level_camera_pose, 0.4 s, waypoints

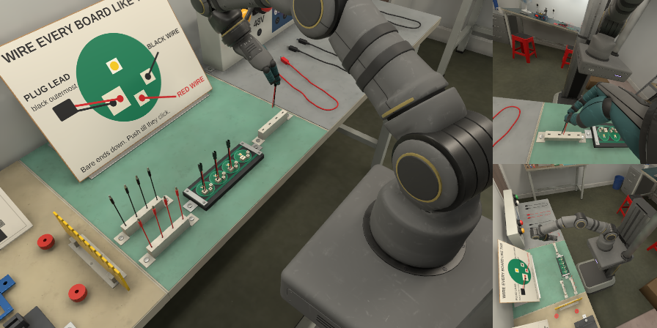R 41 497 714, 39 89 23, 42 6 -91, 0, tips 13 33 105, 13 46 106, 6 37 55. Base. Camera 635, -3 73 68, 100 4 0
R510624428539589523542506409000t500500500i500500500m500500500 B500500500

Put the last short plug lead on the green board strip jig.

R507624424537593504489508401000t500508498i501492497
